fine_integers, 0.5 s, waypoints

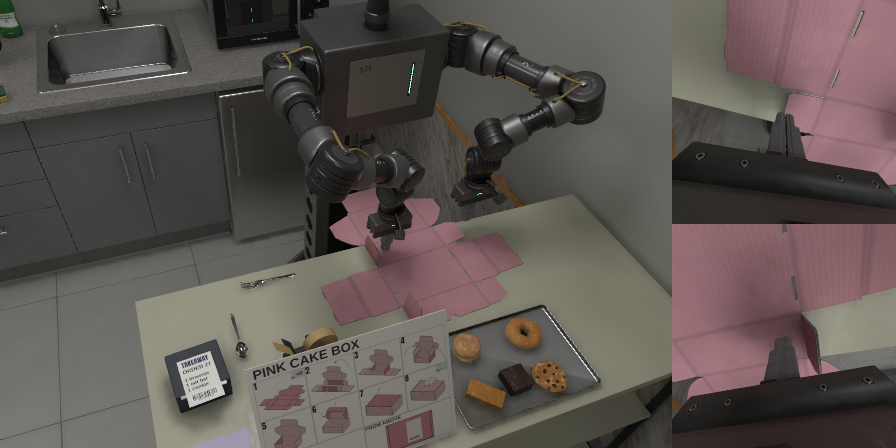R 380 -78 48, 0 0 -100, 1 -100 0, 0. L 378 179 74, 0 0 -100, 1 -100 0, 0. Base. Camera 1263 -663 1194, -63 31 -71, 39 92 5
37986,-7778,4829,-31407,-137,68,0,37767,17945,7431,31380,113,13,0,0,0,0

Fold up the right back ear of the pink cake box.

38010,-7863,4279,-31389,-137,49,0,37789,19164,4731,31412,112,26,500,-8,0,-3
